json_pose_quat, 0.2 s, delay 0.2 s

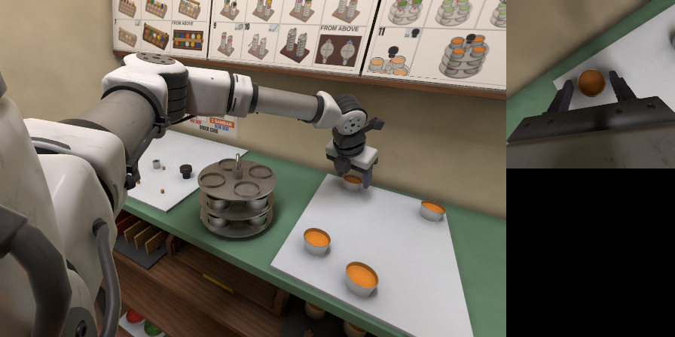R 906 -94 45, 49 -19 -85, -35 -94 1, 66. Camera 274 -114 364, 78 40 -48, 48 -88 5
{"arm": {"position": [0.906, -0.094, 0.045], "rotation": [0.052, 0.946, -0.171, 0.269], "gripper": 0.066}}

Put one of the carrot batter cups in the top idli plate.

{"arm": {"position": [0.906, -0.094, 0.041], "gripper": 0.040}}
